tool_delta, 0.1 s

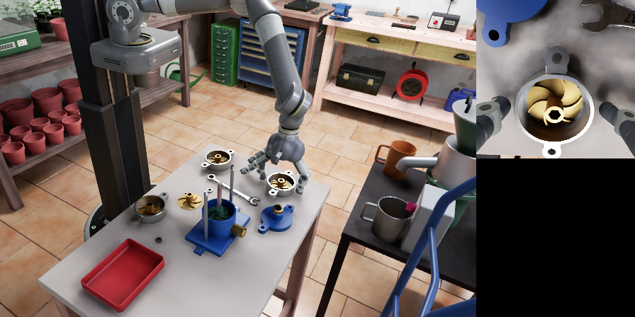R 170 683 851, 0 100 0, -86 0 50, 106, tips 0 -66 176, 30 120 161, 0 63 178, -30 125 156. Camera 713, 3 58 82, 100 -5 0

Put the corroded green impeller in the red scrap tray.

R500500499500500500501t500500500i500504497m500501500r500500500
